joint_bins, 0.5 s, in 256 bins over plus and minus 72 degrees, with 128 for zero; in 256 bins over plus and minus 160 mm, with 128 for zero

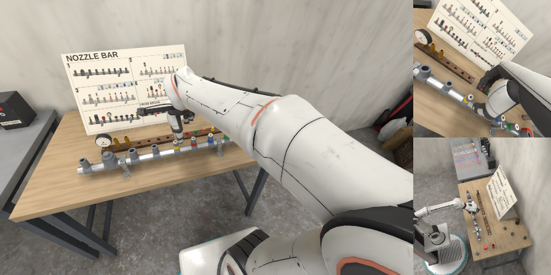R joints -14 -17 121 -24 46 7, 528 104 140, 0 0 -100, 100 2 0, 45, tips 21 32 177, 34 98 179, 9 98 178, -14 59 89, -31 56 82. Torso joints 347. Base. Camera 19 134 597, 69 -20 -70, -28 -96 0

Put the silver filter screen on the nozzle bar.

160 134 122 163 126 74 91 128 129 128 128 127 127 128 128 128 128 127 130 128 127 130 128 128 128 128
